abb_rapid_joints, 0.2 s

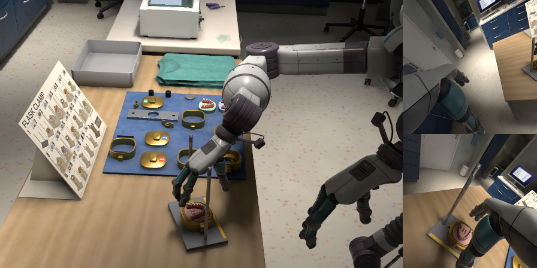R joints 105 22 -82 103 49 -75 58, 728 139 111, 0 1 -100, 91 42 1, 119, tips 22 -13 152, 33 128 154, 8 125 155. L joints 83 111 -38 136 81 -73 58, 476 491 322, 1 0 -100, -92 -39 -1, 119, tips 22 14 152, 30 -130 154, 6 -130 154. Torso joints 435. Base. Camera 792 1243 1019, -4 -84 -54, -100 2 4
T_ROB_R: MoveAbsJ [104.9,21.9,-81.8,103.3,48.6,-74.7,57.8], vmax, fine, tool0;
T_ROB_R: g_MoveTo 118.9;
T_ROB_R: Set_thumb [21.6,-12.7,152.2];
T_ROB_R: Set_index [32.9,128.4,154.0];
T_ROB_R: Set_middle [7.8,124.8,154.6];
T_ROB_L: MoveAbsJ [82.6,110.8,-37.8,135.8,81.0,-72.9,57.8], vmax, fine, tool0;
T_ROB_L: g_MoveTo 119.0;
T_ROB_L: Set_thumb [21.5,13.7,151.9];
T_ROB_L: Set_index [29.9,-129.6,153.6];
T_ROB_L: Set_middle [5.8,-130.1,154.5];
Set_torso [435.4];
Set_base [0.0,0.0,0.0];

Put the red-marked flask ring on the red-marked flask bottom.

T_ROB_R: MoveAbsJ [104.9,22.1,-81.7,103.7,48.6,-74.8,57.9], vmax, fine, tool0;
T_ROB_R: g_MoveTo 119.0;
T_ROB_R: Set_thumb [21.6,-12.0,152.5];
T_ROB_R: Set_index [33.8,127.1,154.1];
T_ROB_R: Set_middle [9.1,126.6,154.1];
Set_base [0.2,-0.1,0.0];
